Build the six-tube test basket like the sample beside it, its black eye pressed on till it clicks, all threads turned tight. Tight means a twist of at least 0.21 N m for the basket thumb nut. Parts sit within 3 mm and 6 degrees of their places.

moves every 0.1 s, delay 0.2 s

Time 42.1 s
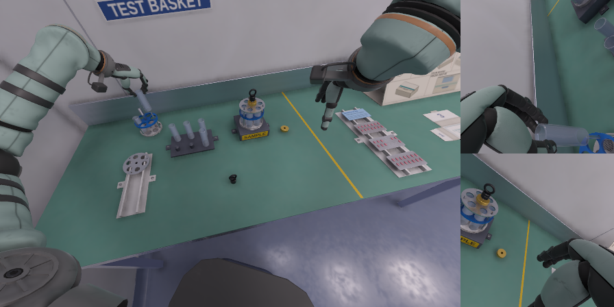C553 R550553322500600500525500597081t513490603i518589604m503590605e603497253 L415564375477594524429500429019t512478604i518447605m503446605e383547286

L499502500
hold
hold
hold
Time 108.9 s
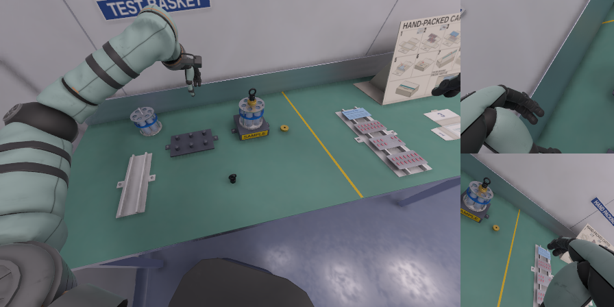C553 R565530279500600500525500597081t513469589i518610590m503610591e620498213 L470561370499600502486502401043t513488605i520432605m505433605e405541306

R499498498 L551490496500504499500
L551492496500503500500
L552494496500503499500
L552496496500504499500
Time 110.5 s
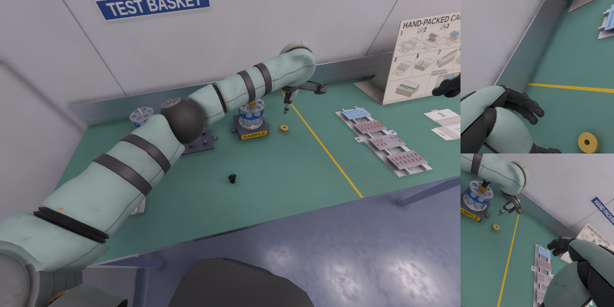C553 R565530279500600500525500597081t513469589i518610590m503610591e619498213 L546583365499600500468500405044t513489605i520432605m505433605e472546309

L501525499
L499517499
L498507499
hold
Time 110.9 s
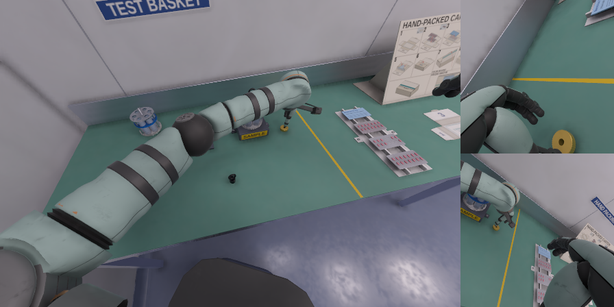C553 R565530279500600500525500597081t513469589i518610590m503610591e619498213 L549598365500600500467500405044t513489605i520432605m505433605e476553306

hold
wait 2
R498498499 L498498499
R498497499 L496498499
hold
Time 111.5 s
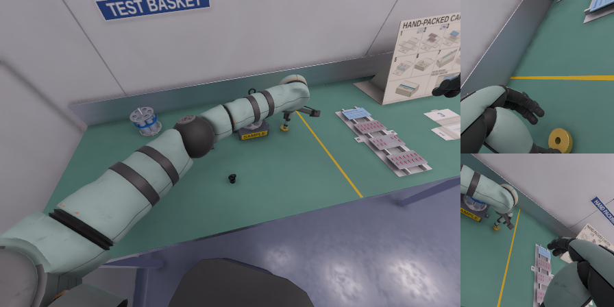C553 R565530279500600500525500597081t513469589i518610590m503610591e619498213 L549599365500600500467500405044t513489605i520432605m505433605e476554306

hold
hold
L499504498
L500509496
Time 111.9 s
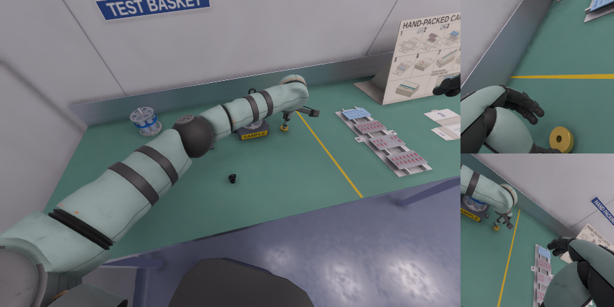C553 R564529279500600500525500597081t513469589i518610590m503610591e619498214 L548599365500600500467500405044t513489605i520432605m505433605e475554306

L500511496e503502497
R498498499 L499510497e503502497
L498508498
L499506498
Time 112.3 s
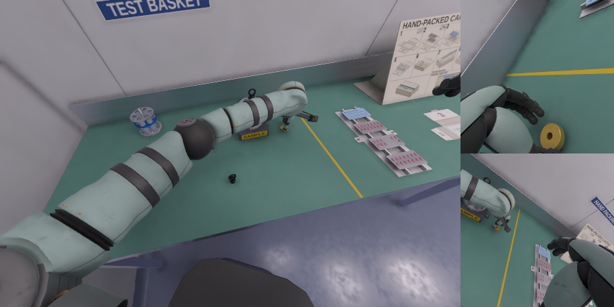C553 R564529279500600500525500597081t513469589i518610590m503610591e619498214 L549604365500600500467500405044t513489605i520432605m505433605e475556306

L499503499
L498500499
hold
hold
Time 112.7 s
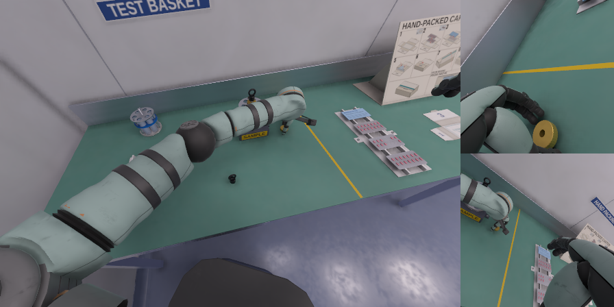C553 R564529279500600500525500597081t513469589i518610590m503610591e619498214 L549607365500600500467500405044t513489605i520432605m505433605e476557305

Lt500497500i500503500m500503500
Lt500495500i500505500m500505500
Li500505500m500505500
Lt500496500i500505500m500505500
Lt500496500i500506500m500505500
Lt500496500i500506500m500505500
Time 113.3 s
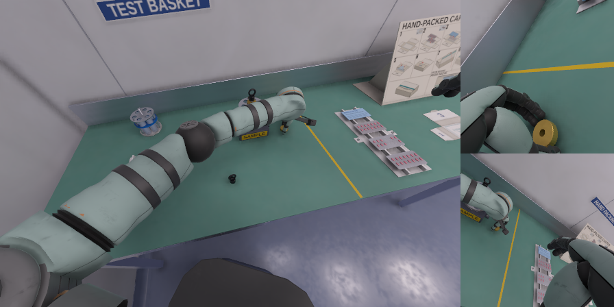C553 R564529279500600500525500597081t513469589i518610590m503610591e619498214 L549607365500600500467500405036t513485605i520436606m505437605e476557305

Lt500496500i500506500m500505500
Lt500498500i500506500m500506500
Lt500497499i500502499m500502499
Lt500491498i499503499m500503498
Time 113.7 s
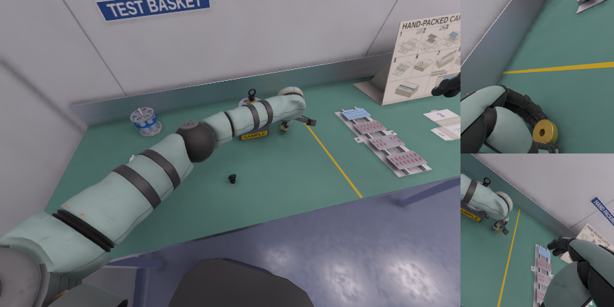C553 R564529279500600500525500597081t513469589i518610590m503610591e619498214 L549607365500600500467500405027t513482605i520443606m505442606e476557305

Lt501485496i499504498m500504497
Lt501485497i499506499m500506498
Li499507498m500507498
hold
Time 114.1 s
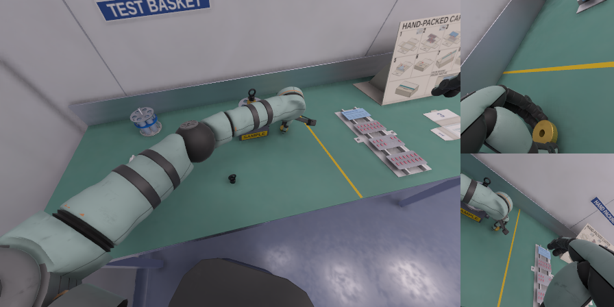C553 R564529279500600500525500597081t513469589i518610590m503610591e619498214 L549607365500600500467500405025t513481604i520444605m505443605e476557305

hold
hold
hold
Lt501490498i500504499m499505498
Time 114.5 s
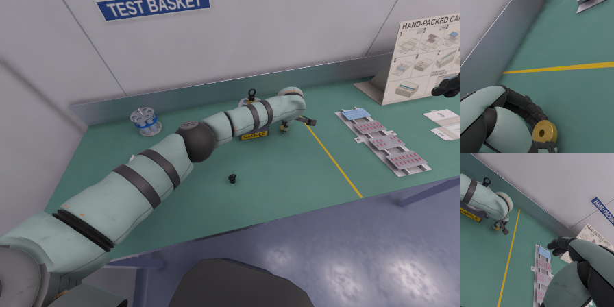C553 R564529279500600500525500597081t513469589i518610590m503610591e619498214 L549607365500600500467500405024t513480604i520445605m506443605e476557305

L498496498
L498490498
L497481499i499504499
L492469499500498500500
L485460499500495500500
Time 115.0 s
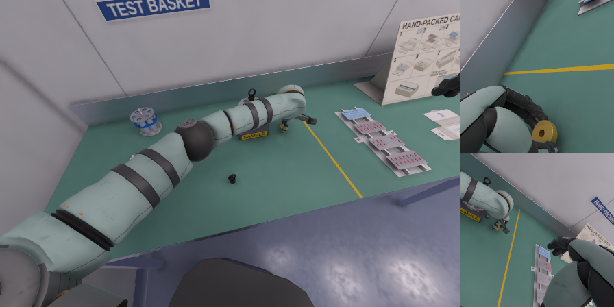C553 R564529279500600500525500597081t513469589i518610590m503610591e619498214 L549604364500600500467500405024t513481604i520444605m505443605e475557306

L481454500500494500500t501488497i499505498
L479450500500493500500t501487497i499506499m500506498
L478449500500493500500t501486497e486476507
L477449500500492500500m500507498e487474506
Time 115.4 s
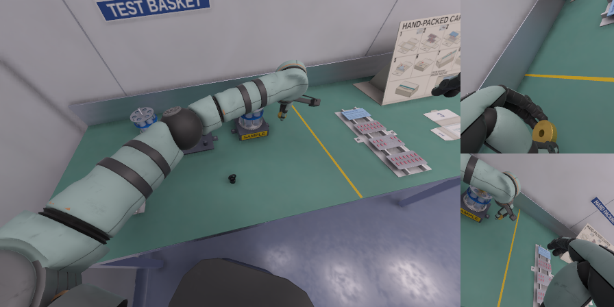C553 R564529279500600500525500597081t513469589i518610590m503610591e619498214 L543587365500600500474500403024t513480604i520444605m505443605e469551310

L475450500499491500500i499507498e488475504
L471454501499490500500
L463463502500488500500
L455473502500485500500
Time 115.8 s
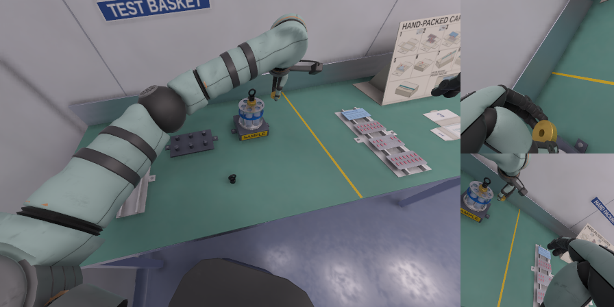C553 R564530279500600500525500597081t513469589i518610590m503610591e619498214 L533566366500600500487500401024t513480604i520444605m505443605e463541313

L449485502499482501500
L447494503499481501500
L446499503500481500500
L446502503500482500500
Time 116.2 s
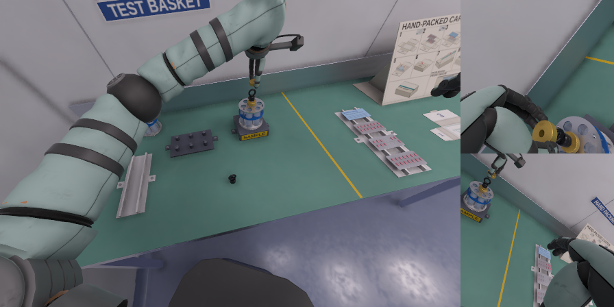C553 R564530279500600500525500597081t513469589i518610590m503610591e619498214 L513557367500600500510500401024t513480605i520445605m505443605e451535315

L446505503499481501500
L446506502499481501500
L447506502500481500500
L447507503500481500500
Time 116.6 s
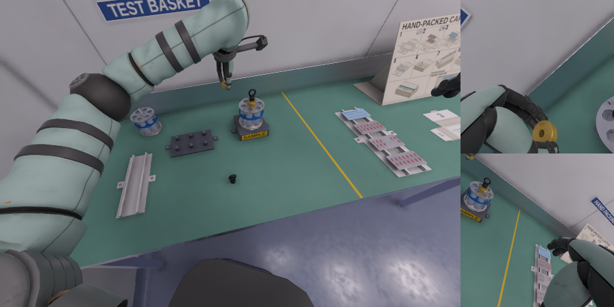C553 R564530279500600500525500597081t513469589i518610590m503610591e619498214 L490559369500600500537500407024t513480605i520445605m505443605e435534315

L446508503499482500500
L447508503499482500500
L447508503500481501500
L448508502500481501500
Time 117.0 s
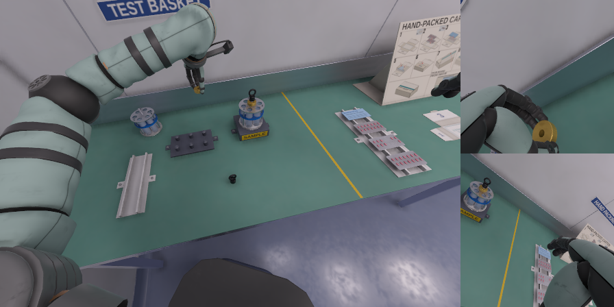C553 R564530279500600500525500597081t513469589i518610590m503610591e619498214 L467562371501600500562500421024t513480605i520445605m505443605e421532312

L448507502500482500500
L448507503500482500500
L448507503500482501500
L448507502500482501500e487507494
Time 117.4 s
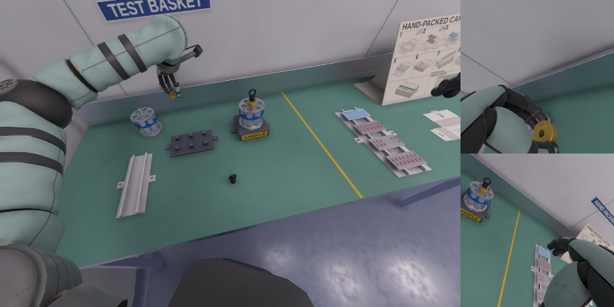C553 R565530279500600500525500597081t513469589i518610590m503610591e619498214 L444567372500600500581500442024t513480605i520445605m505443605e410531307

L448507502500482500500e489507495
L449508503500482500500
L452507502500483500500
L457507501500484501500
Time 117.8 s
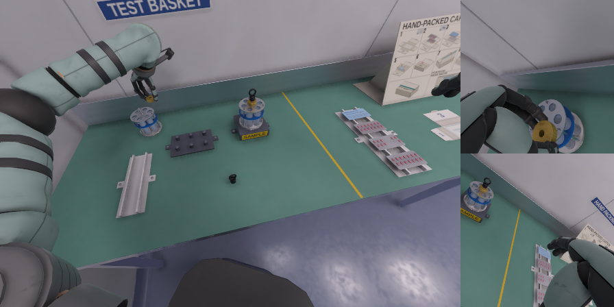C553 R565529279500600500525500597081t513469589i518610590m503610591e620498214 L421571374500600500594500466024t513480605i520445605m505443605e402533303

L470507500501489501500
L485507500501494501500
L494504499
L499500499500500500500
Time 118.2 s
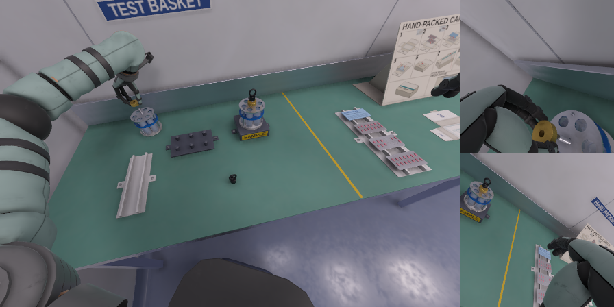C553 R565529279500600500525500597081t513469589i518610590m503610591e620498214 L405575375500600500599500486024t513480605i520445605m505443605e400534302

hold
hold
hold
hold
L502498498
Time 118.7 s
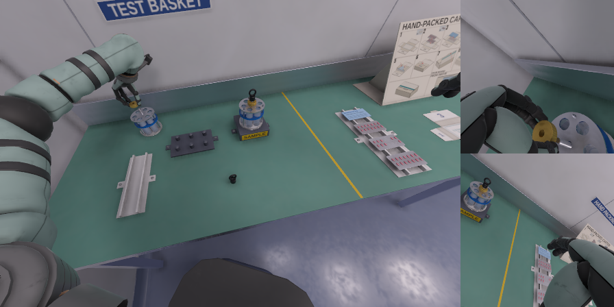C553 R565529279500600500525500597081t513469589i518610590m503610591e620498214 L404576376500600500599500487024t513480605i520445605m505443605e400535302

L503498498
hold
hold
hold
L502501500
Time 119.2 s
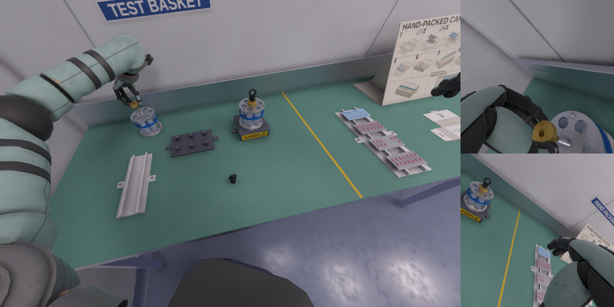C553 R565529279500600500525500597081t513469589i518610590m503610591e620498214 L404576375500600500599500487024t513480605i520445605m505443605e400535302

L503504501
L502505501501500500500
L501504500
L500505499
L500506498
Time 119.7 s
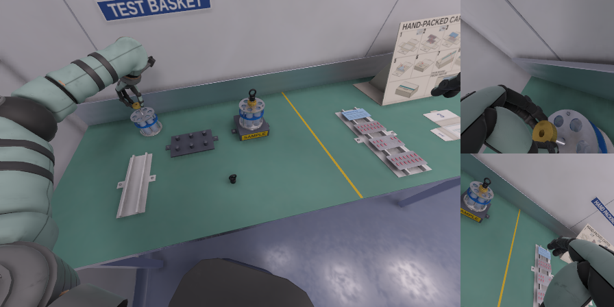C553 R565529279500600500525500597081t513469589i518610590m503610591e620498214 L405578376500600501599500487024t513480605i520445605m505443605e401536303

L500507498
L500507499
L501507499
L501506499
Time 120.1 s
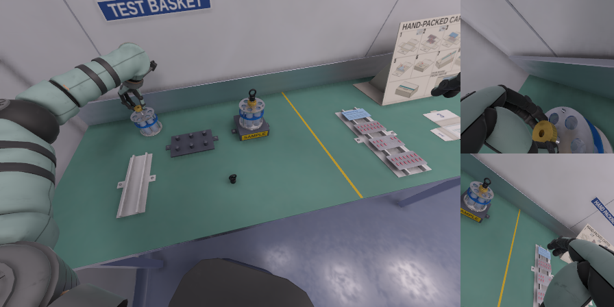C553 R565529279500600500525500597081t513469589i518610590m503610591e620498214 L405582376500600501599500487024t513480605i520445605m505443605e400537303

L500503499
hold
hold
hold
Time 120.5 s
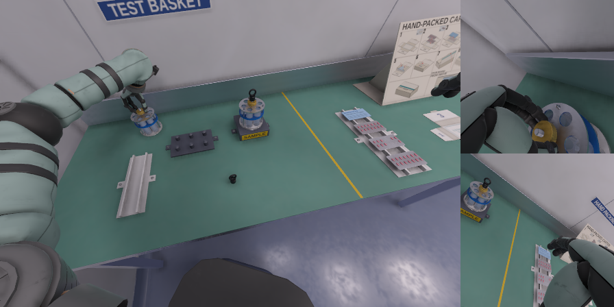C553 R565529279500600500525500597081t513469589i518610590m503610591e620498214 L405585376500600501599500487024t513480605i520445605m505443605e400539303

L501499499499503500500
L501499499499517500500
L501499499500533500500
L500499498500545500500
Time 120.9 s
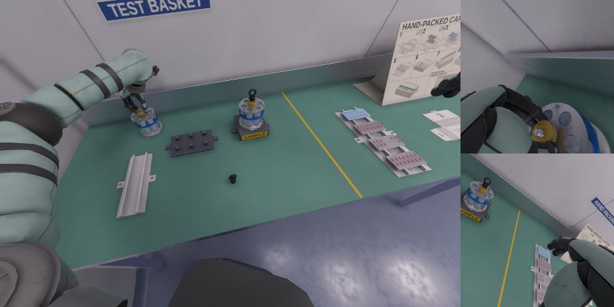C553 R565529279500600500525500597081t513469589i518610590m503610591e620498214 L405585377500600500598500482024t513480605i520445605m505443605e400539303

L501499498500552500500
L501499498500555500500
L501499498500555499500
L501499497500553499500t499486496m500506498
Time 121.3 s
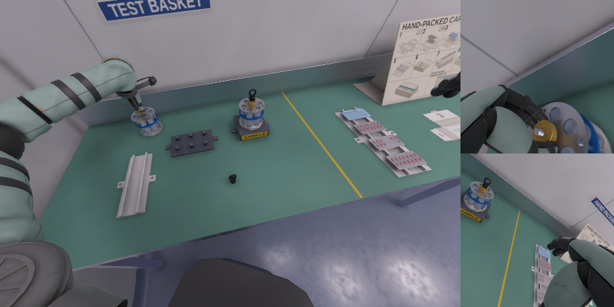C553 R565529279500600500525500597081t513469589i518610590m503610591e620498214 L406585377500600499564500423024t514480605i520444605m505443605e388538293

L501499497501551499500
L500499498501550500500
L499498499500550500500
L499498499500551499500
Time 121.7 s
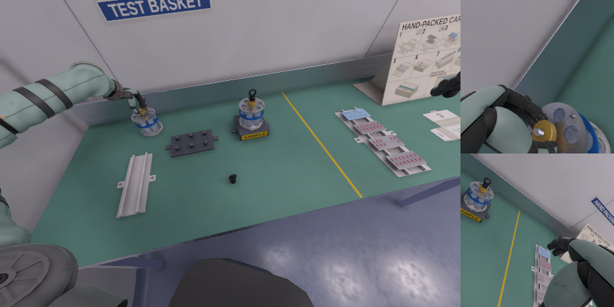C553 R565530279500600500525500597081t513469589i518610590m503610591e620498214 L406585376499600500490500401024t513480604i520444605m505443605e380537283

L500499498500552499500
L500498498500549499500
L501498498500541500500
R501499498 L502498498500524500500
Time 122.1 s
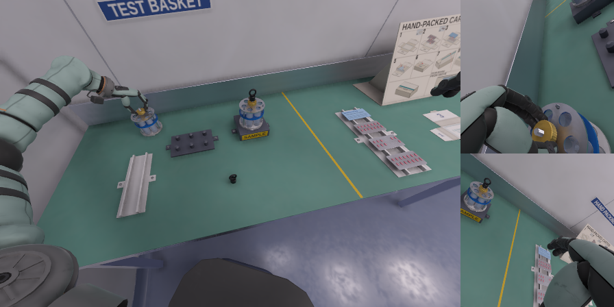C553 R565529279500600500525500597081t513469589i518610590m503610591e620498214 L406585376500600500423500436024t513480604i520444605m505443605e384544288

L502498498500509500500
hold
hold
hold
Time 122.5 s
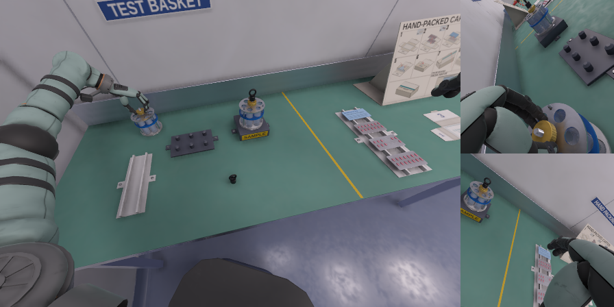C553 R565529279500600500525500597081t513469589i518610590m503610591e620498214 L406585375500600500408501462024t513480604i520445605m505443605e394547297

L500498499t500490498i499505499m500505498
Lt500497500i500502500m500502500
L500497499t500501500i500499500m500499500
L500497500500497501500t500501500i500499500m500499500
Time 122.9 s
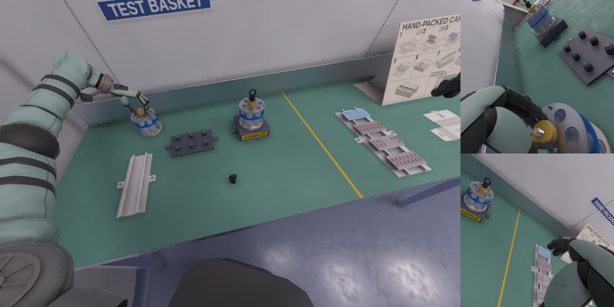C553 R565529279500600500525500597081t513469589i518610590m503610591e620498214 L406585376500600500408500462024t512480604i520444605m505443605e394547298

L499498500500485501500t500501500i500498500m500498500
L500498499500471500500t500502500i500498500m500497500e473493474
L500498497501460500500t500505500i500493500m500494500
L500498497501453500500i499491500m500494500
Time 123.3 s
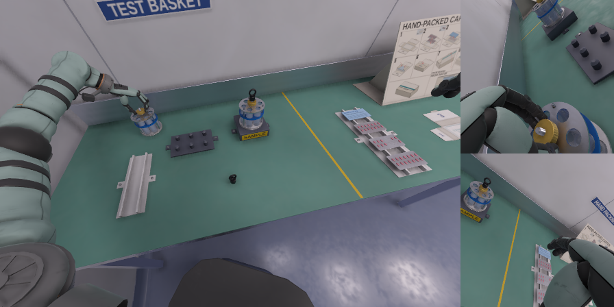C553 R565530279500600500525500597081t513469589i518610590m503610591e620498213 L405585376499600500415499448028t513482605i520442606m505441606e392546295

L501498498501452499500
L502498499501454499500i500498500
L502498499500456499500
L500498499500456499500
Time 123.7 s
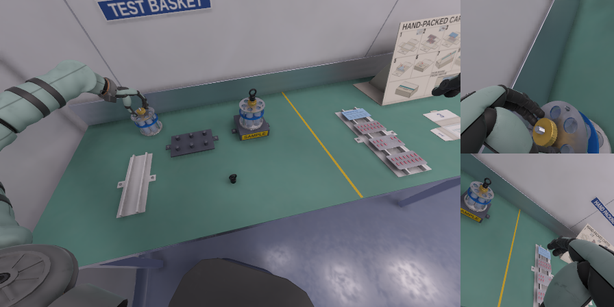C553 R565529279500600500525500597081t513469589i518610590m503610591e620498214 L405585376499600500468499405040t513487605i519433606m505435606e381538284

L500498499501454500500
L500498499501452500500
L500498499500450500500
L501498500500450500500
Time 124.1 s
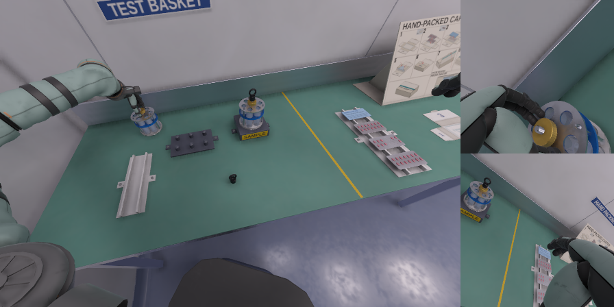C553 R565529279500600500525500597081t513469589i518610590m503610591e620498214 L405585376500600500535500406040t513487605i520434606m505435606e382535284

L501498500500450501500
L501498499499451501500
L501498498499456501500
L501498498500464501500
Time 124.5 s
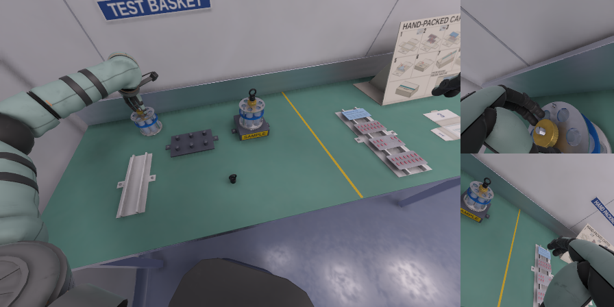C553 R565529279500600500525500597081t513469589i518610590m503610591e620498214 L405584376501600501590500456040t513487605i520434606m505435606e391538295

L501498498500479500500
hold
hold
L500499498
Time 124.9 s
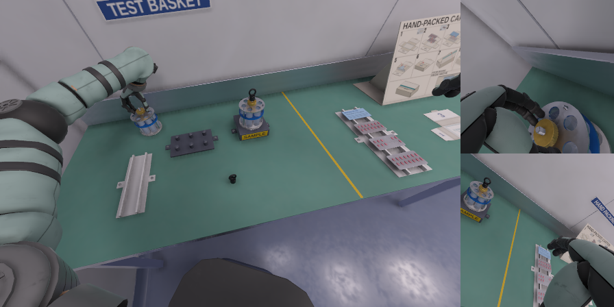C553 R564529279500600500525500597081t513469589i518610590m503610591e619498213 L405584376500600501600500498040t513487605i520434606m505435606e402539304

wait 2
L500499499
hold
L500499498
hold
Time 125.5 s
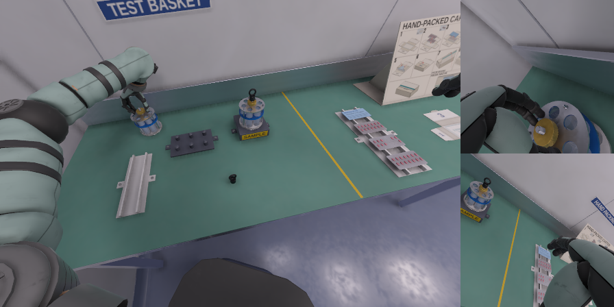C553 R565529279500600500525500597081t513469589i518610590m503610591e620498214 L405584376500600500600500497040t513487605i520434606m505435606e403539304

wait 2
L500498499t500494500i500506500m500506500
hold
L500497499i500506500m500506500
Lt500495500i500507500m500506500
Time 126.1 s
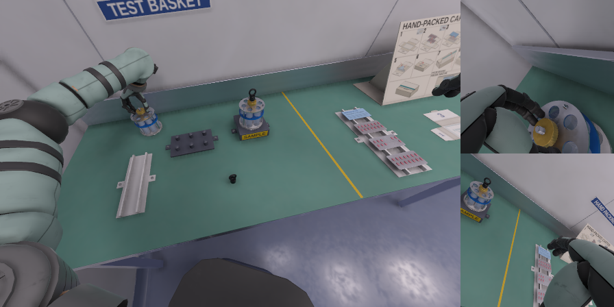C553 R565529279500600500525500597081t513469589i518610590m503610591e620498214 L405585376500600500600500497038t513486605i520435606m505436606e403539304

Lt500496500i500507500m500506500
Lt500498500i500502499m500501499
Lt500495499i499504499m500503499
Lt501489497i499506498m500505497
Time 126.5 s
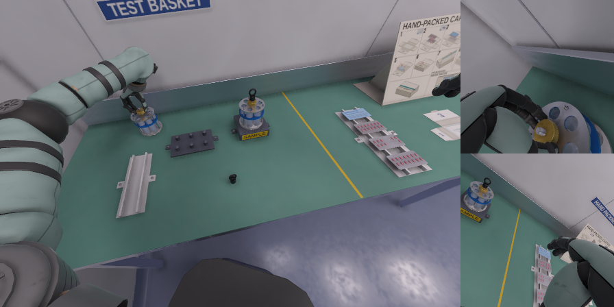C553 R565529279500600500525500597081t513469589i518610590m503610591e620498214 L405584376500600500600500497026t513481605i520443606m505443606e403539304

Lt501486496i499508498m500507497
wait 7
L501498499500508500500
L501498499500522500500
L500498499500535500500
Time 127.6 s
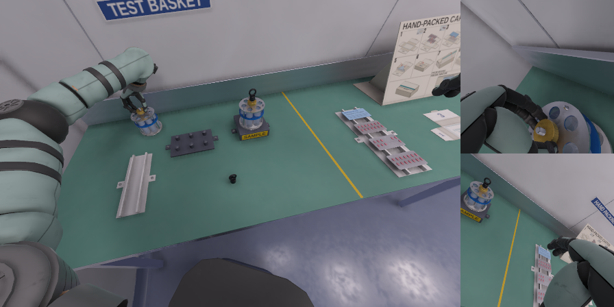C553 R565529279500600500525500597081t513469589i518610590m503610591e620498213 L405585376500600500600500496024t513480604i520443606m505443605e403539304

L499498498500544500500
L499498498500548500500
L500498498500549500500e473493472
L500498499500550500500
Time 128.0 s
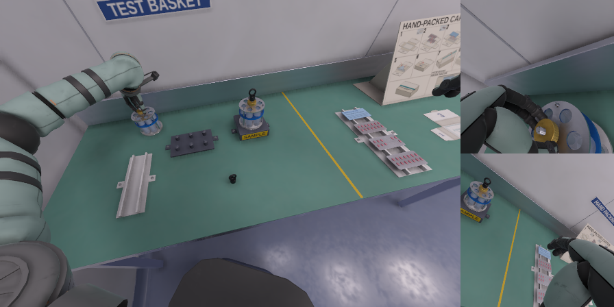C553 R565529279500600500525500597081t513469589i518610590m503610591e620498213 L405585376500600500583500444024t513480604i520443606m505443605e392539297

L500498499500550499500
L500498499500548499500
L500497499501546499500
L499497499501545499500
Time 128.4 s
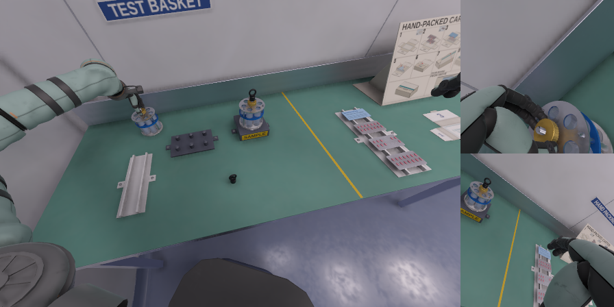C553 R565529279500600500525500597081t513469589i518610590m503610591e620498214 L406585376500600499522499402024t513480604i520443606m505443605e382536286

L499497499500545500500
L500497499500546500500
L500498499500548499500
L500497499500546499500
